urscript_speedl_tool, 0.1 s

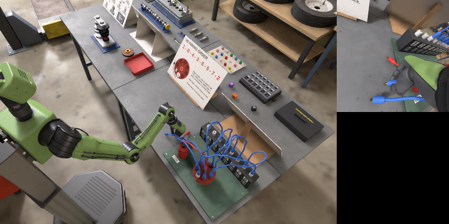R 44 1250 740, -27 96 -7, 96 26 -10, 2, tips 9 35 123, 16 58 125, 7 45 63, -10 43 56. Base. Camera 2113, 0 81 58, 100 0 0

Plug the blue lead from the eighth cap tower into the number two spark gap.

speedl(in_tool([0.034, 0.030, -0.250, -0.38, 0.03, -0.38]), a=5)
rq_move(255)
set_thumb([0.000, 0.000, 0.000])
set_index([0.000, 0.000, 0.000])
set_middle([0.000, 0.000, 0.000])
set_ring([0.000, 0.000, 0.000])
set_base([0.000, 0.000, 0.00])
